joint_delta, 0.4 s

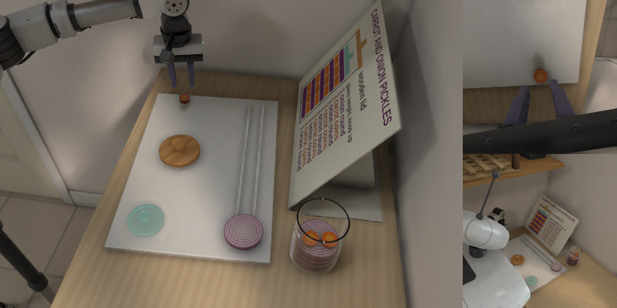R joints -103 90 84 81 91 95 100, 517 527 75, 1 1 -100, -98 -21 -1, 32. Torso joints 599. Base. Camera 765 -260 717, -11 66 -75, 99 15 -1

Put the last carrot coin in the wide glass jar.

R496482516506515481498510
